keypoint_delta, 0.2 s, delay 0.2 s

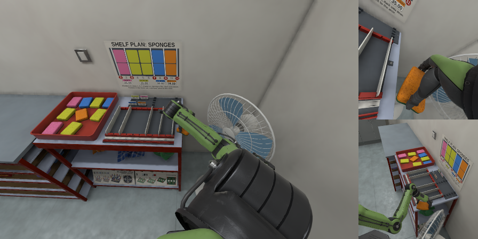R 33 607 556, 12 99 -4, 49 -3 87, 96, tips 16 -9 124, 21 103 125, 4 104 125, -13 99 121. Base. Head -49 46. Camera 716, 0 72 70, 100 0 0

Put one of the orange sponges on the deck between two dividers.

R497501502503500504499500496t499503501i500500500m500500500r500498501 B500500501 E500500
